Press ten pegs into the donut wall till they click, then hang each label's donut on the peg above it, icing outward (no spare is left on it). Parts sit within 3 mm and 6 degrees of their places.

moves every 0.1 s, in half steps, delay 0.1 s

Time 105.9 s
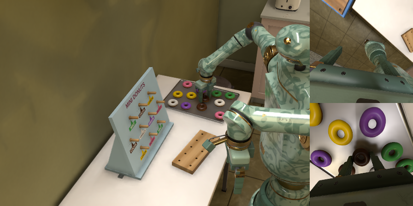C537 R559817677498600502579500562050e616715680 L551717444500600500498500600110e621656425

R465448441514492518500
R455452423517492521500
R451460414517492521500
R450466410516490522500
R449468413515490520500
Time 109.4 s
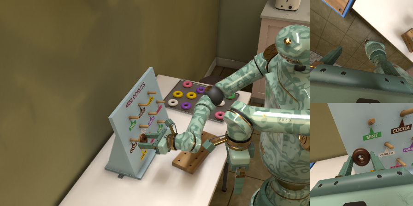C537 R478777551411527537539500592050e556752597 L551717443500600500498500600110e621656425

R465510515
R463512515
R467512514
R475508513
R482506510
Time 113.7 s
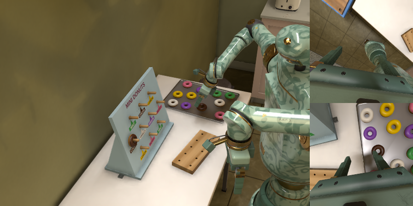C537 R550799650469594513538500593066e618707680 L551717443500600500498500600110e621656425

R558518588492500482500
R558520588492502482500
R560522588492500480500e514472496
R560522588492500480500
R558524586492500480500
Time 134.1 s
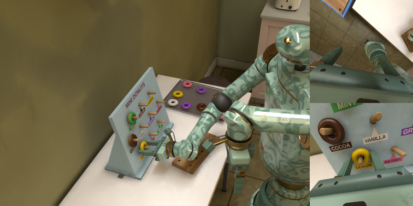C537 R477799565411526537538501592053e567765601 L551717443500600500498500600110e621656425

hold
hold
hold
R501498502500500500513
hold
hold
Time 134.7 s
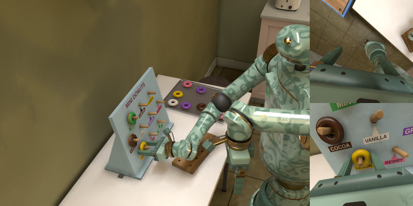C537 R477800565411526537538501592066e567765601 L551717443500600500498500600110e621656425

hold
R509498496e499498503
R525494487501498497500
R551486481501496493500
R580480480501494487500
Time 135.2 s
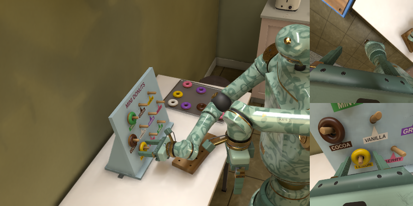C537 R481799563411528536537500593066e569767604 L551717443500600500498500600110e621655425

R586478499500490478500e536526554
R577484535499486472500e532514582
R558490567500484468500e529500601
R542494586501484465500e525486607
R532496597501484465500e522472610
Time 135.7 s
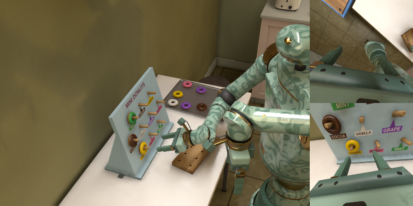C537 R500795571416549525525493597066e578769626 L551717443500600500498500600110e621655425

R525498602501484465500e521456613
R521498608501484465500e522442610
R516498610499484466500e526434604
R514500611499484466500e527428597
R514500611499484466500e528424584
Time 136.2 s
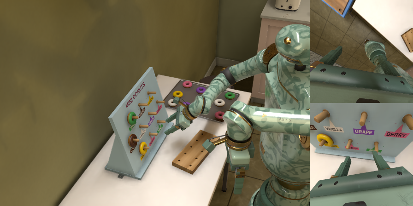C537 R506795599433573513505487599066e584754654 L551717443500600500498500600110e621656425

R514500611499484466500e532426571
R516500610500484468500e533432558
R515502609500484468500
R515504609500484468500
R515506609500484468500
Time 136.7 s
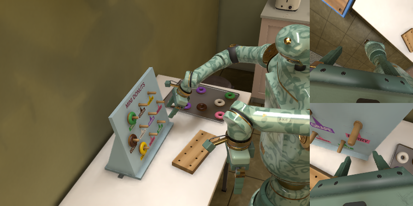C537 R510796629457590504486489598066e593737669 L551717443500600500498500600110e621656425

R517510608500484468500
R517516608501484467500
R516520606501484467500
R516530602500484468500
R516544595499484472500
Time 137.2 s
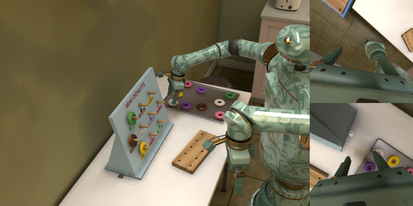C537 R514800658486599500469495595066e591734670 L551717443500600500498500600110e621656425

R514550574502488478500
R507546543504494488500
R502534516502498495500
R502516504
R502504499
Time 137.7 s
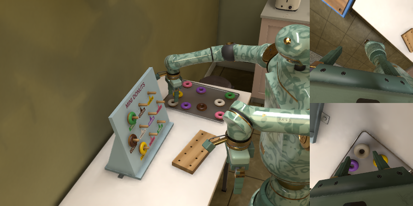C537 R516811672500600499462501592066e585738665 L551717443500600500498500600110e621656425

hold
hold
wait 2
R499498498
hold
hold
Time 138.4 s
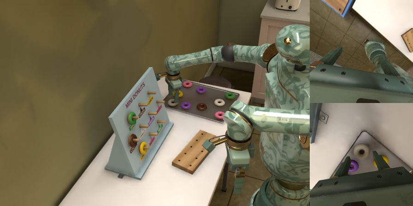C537 R516811672500600500462500592066e585738665 L551717443500600500498500600110e621656425

hold
R501508502
R499518503
R496530502
R496536502
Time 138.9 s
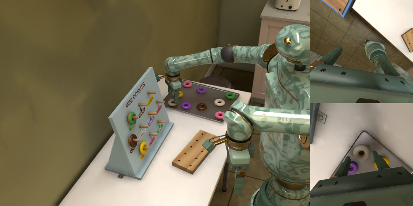C537 R515815672500600500462500592066e584740664 L551717443500600500498500600110e621656425

R500534500
R500524500
hold
R500502500
hold
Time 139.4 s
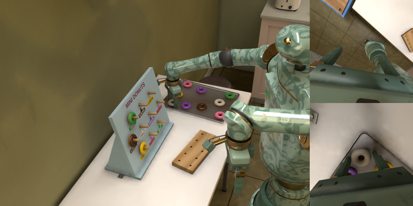C537 R515821672500600500462500592066e583742661 L551717443500600500498500600110e621656425

R502500499500500500490
hold
hold
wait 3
R500498500501500502497
hold
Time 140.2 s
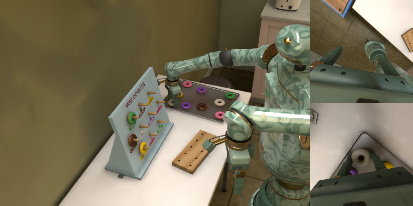C537 R515821672500600500462500592056e583742662 L551717443500600500498500600110e621656425

hold
hold
hold
hold
R501500502500500500497
hold
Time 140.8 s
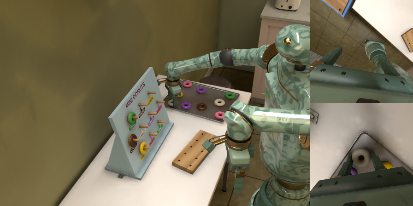C537 R515821672500600500462500592053e583742662 L551717443500600500498500600110e621656425

hold
hold
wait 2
R502482499
R501462497501500502500
R498434490500504506500
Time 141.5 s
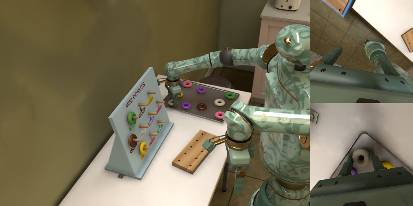C537 R515818672499600500462500592050e585741663 L551717443500600500498500600110e621656425

R498414479498506512500
R498406464499508518500
R497412447500512522500
R495422431500514526500
R492434419500514530500
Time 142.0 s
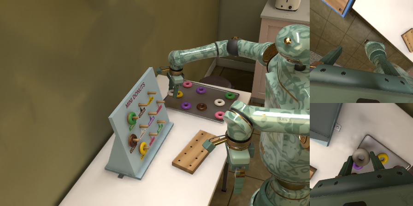C537 R514796663484599502470494595050e595730673 L551717443500600500498500600110e621656425

R494446412499516533500
R494456407499516533500
R496464406498516531500
R496470406498516531500
R495476405499516533500
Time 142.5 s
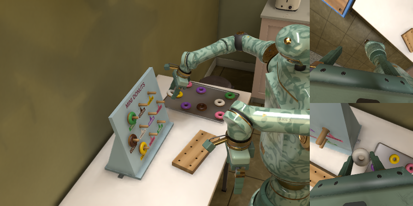C537 R513783639456590506487488598050e598729674 L551717443500600500498500600110e621656425

R495480405500516532500
R495482405500516530500e461546469
R495484405500516532500
R493486405500516532500
R493488405499516533500
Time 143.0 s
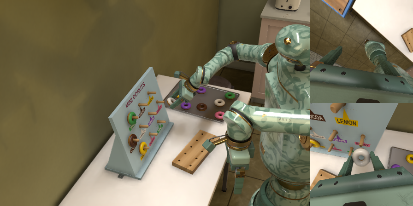C537 R511778613432572514506487599050e587744663 L551717443500600500498500600110e621656425

R491486406499516533500
R489486407500516532500
R484488409500516532500
R479492413500514532500e467550401
R470494417501514534500e466534404
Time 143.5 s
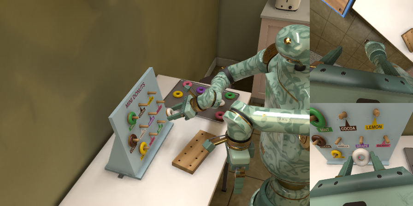C537 R508774588417550525525493597050e577763638 L551717443500600500498500600110e621656425

R458494424500516532500e466520408
R439502443501514528500e461502423
R425508466499510524500e460484445
R433512491500506515500e470480474
R455510506
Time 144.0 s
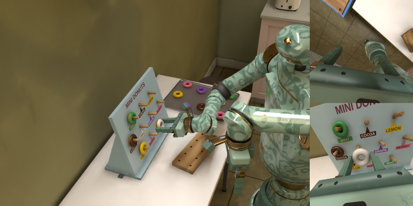C537 R493775572411526537538501592050e568763619 L551717443500600500498500600110e621655425

R478506509
hold
hold
hold
R499500503
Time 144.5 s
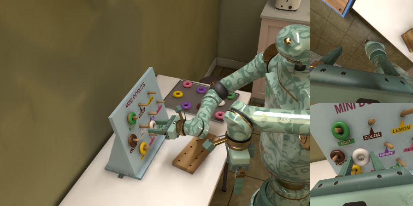C537 R489776573411526537538501592050e566762620 L551717443500600500498500600110e621656425

hold
R492502506
R484504509
R473506513
R465508515
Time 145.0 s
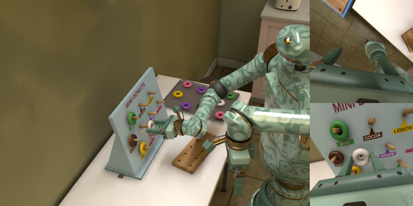C537 R485777575411526537538501592050e565760620 L551717443500600500498500600110e621656425

R465510515
R469510513e486482504
R475508513
R482506510
R491502504
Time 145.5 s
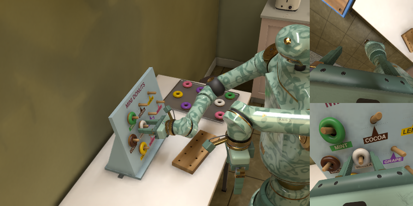C537 R477780578411526537538501592051e562757620 L551717443500600500498500600110e621656425

R498500501
hold
hold
R500500500498500501515
hold
hold
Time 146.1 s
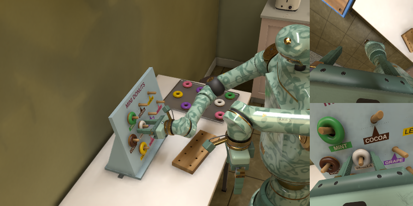C537 R477780578411526536538501592065e562757620 L551717443500600500498500600110e621656425

hold
R509496496499500498500
R524494490498500496500
R550492490498500490500
R577492492495500483500e529526518
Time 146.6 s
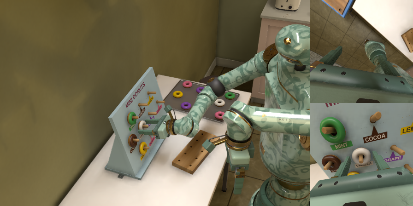C537 R482779577412530536538501593065e564759621 L551717443500600500498500600110e621656425

R592498512490500476500e540528533
R589510543488500470500e548526554
R579522569486500467500e554518568
R571528581486502467500e555506575
R564530586486502467500e553492580
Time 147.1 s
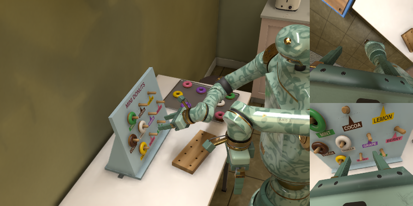C537 R504782589423556531538501593065e577764636 L551717443500600500498500600110e621656425

R561530589486502467500e552478584
R559530590489500468500e553466586
R559532590489500468500e555454585
R559532590487502469500e556444583
R559530590487502469500
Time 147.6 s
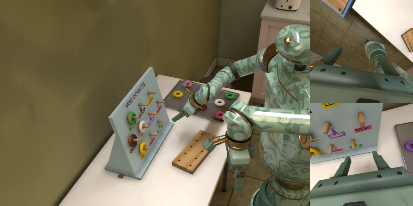C537 R520791613443579523538500593065e592754659 L551717443500600500498500600110e621656425

R558530588487502469500
R558530588486502467500
R558528588487500469500
R558528588487500469500
R558530588487500469500
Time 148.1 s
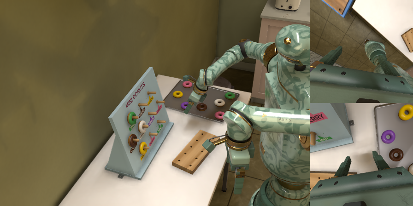C537 R536800636469594512538500593065e607733675 L551717443500600500498500600110e621656425

R558530586487500469500
R557532585488500470500
R556534583488500470500
R548532569490500476500
R533528547493500483500
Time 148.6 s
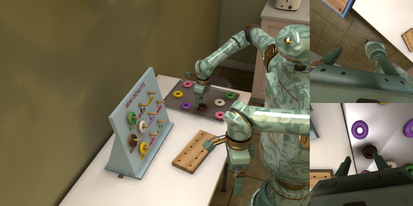C537 R551809658496600501538501593065e614719679 L551717443500600500498500600110e621656425

R517518525498500490500
R508508508
R503502501
hold
hold
R501508497
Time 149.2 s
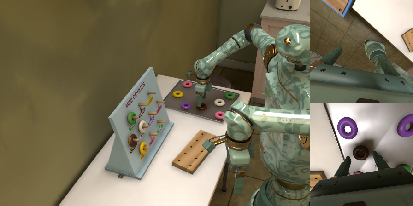C537 R553811662500600500538500593065e614720679 L551717443500600500498500600110e621656425

R503518497
R503530497
R503538497
R501534497
R500524500
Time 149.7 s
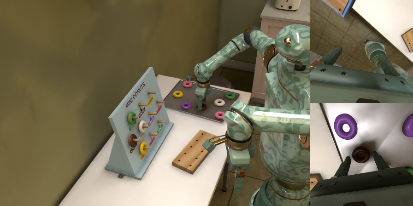C537 R554819661500600500538500593065e613726678 L551717443500600500498500600110e621656425

R500512500
hold
hold
R500498500500500500490
hold
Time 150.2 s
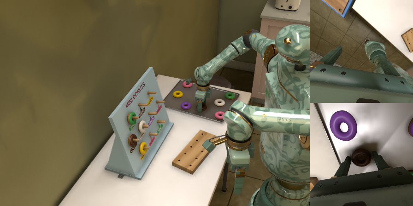C537 R554821661500600500538500593055e613727678 L551717443500600500498500600110e621656425

hold
hold
hold
hold
R500500500500500500497
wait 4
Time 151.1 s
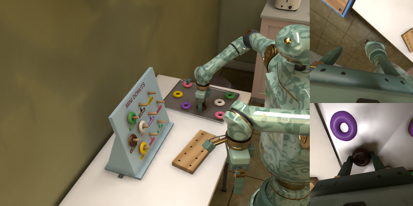C537 R553821661500600500538500593052e613727678 L551717443500600500498500600110e621656425

hold
R502498499500500500497
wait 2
R501500502
hold
R500500500
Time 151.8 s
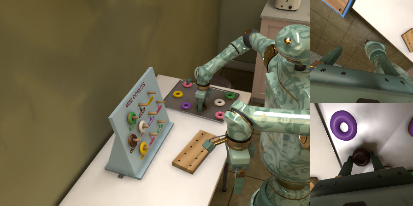C537 R554821661500600500538500593050e613727678 L551717443500600500498500600110e621656425

hold
hold
hold
R499480498502500504500
R493460494504500509500
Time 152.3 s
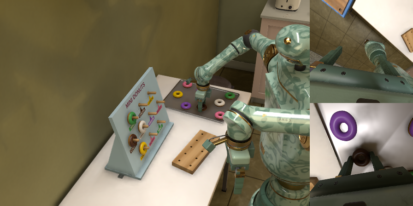C537 R553819661499600501538500593050e613726678 L551717444500600500498500600110e621656425

R479440476508500518500
R463428453511500526500
R450426436513500531500
R443432431514500533500
R441438427514500533500
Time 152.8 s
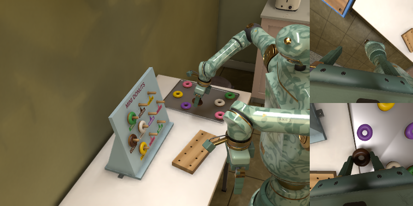C537 R543801648475596511538500593050e613721679 L551717443500600500498500600110e621656425

R440442423514500533500
R439442421514500533500
R438444420514500533500
R438444420514500533500
R441444421514500533500
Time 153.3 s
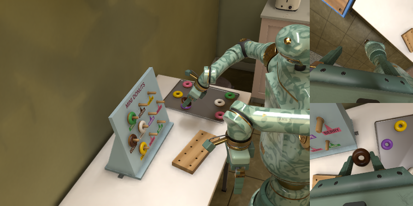C537 R526785627447582522538500592050e601742670 L551717443500600500498500600110e621656425

R441444421515498535500
R438444420515498535500
R438444420514500533500
R438444418514500533500
R436444420515500535500e434520424
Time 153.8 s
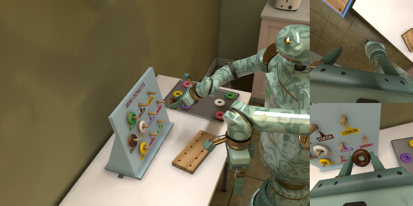C537 R509770605425558531539500592050e583759649 L551717443500600500498500600110e621656425

R434444426515500535500
R431448429514498533500
R430454436512498530500
R438468456509498522500e454476463
R455484480505498513500e470476484
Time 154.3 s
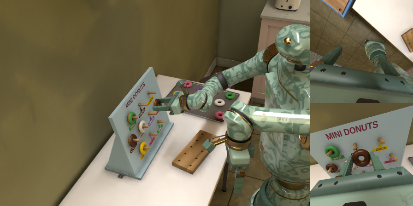C537 R491757587412531537539500592050e567757632 L551717443500600500498500600110e621656425

R477496497
R492500501501500502500
hold
hold
hold
